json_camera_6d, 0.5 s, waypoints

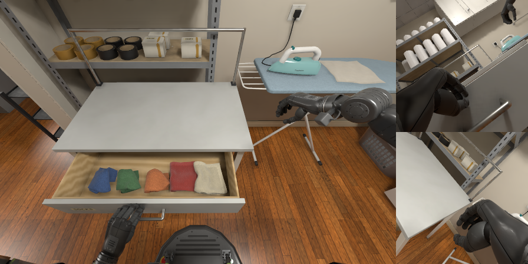R 316 -55 578, -12 45 88, -46 -81 36, 18, tips 15 31 125, 21 63 126, 4 63 125, -13 63 122, -27 65 109. L -208 284 560, 26 -29 92, -18 93 34, 1, tips 15 -38 124, 21 -55 125, 4 -54 125, -12 -53 120, -28 -58 109. Base. Head 0 49. Camera 1386, 0 -64 -77
{"right": {"position": [0.316, -0.055, 0.578], "rotation": [-0.882, 0.363, -0.301, -0.457, -0.815, 0.357], "gripper": 0.018, "thumb": [0.015, 0.031, 0.125], "index": [0.021, 0.063, 0.126], "middle": [0.004, 0.063, 0.125], "ring": [-0.013, 0.063, 0.122], "little": [-0.027, 0.065, 0.109]}, "left": {"position": [-0.208, 0.284, 0.560], "rotation": [0.951, 0.247, -0.186, -0.175, 0.925, 0.336], "gripper": 0.001, "thumb": [0.015, -0.038, 0.124], "index": [0.021, -0.055, 0.125], "middle": [0.004, -0.054, 0.125], "ring": [-0.012, -0.053, 0.120], "little": [-0.028, -0.058, 0.109]}, "base": [0.000, 0.000, 0.000], "head": [-0.001, 0.849]}

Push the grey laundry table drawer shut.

{"right": {"position": [0.316, -0.055, 0.578], "rotation": [-0.882, 0.363, -0.301, -0.457, -0.815, 0.357], "gripper": 0.017, "thumb": [0.015, 0.031, 0.125], "index": [0.021, 0.063, 0.126], "middle": [0.004, 0.063, 0.125], "ring": [-0.012, 0.064, 0.122], "little": [-0.028, 0.066, 0.109]}, "left": {"position": [-0.207, 0.250, 0.589], "rotation": [0.962, 0.217, -0.167, -0.154, 0.932, 0.327], "gripper": 0.003, "thumb": [0.015, -0.038, 0.124], "index": [0.021, -0.055, 0.125], "middle": [0.004, -0.057, 0.126], "ring": [-0.014, -0.063, 0.124], "little": [-0.028, -0.059, 0.109]}, "base": [0.000, 0.000, 0.000], "head": [-0.001, 0.848]}
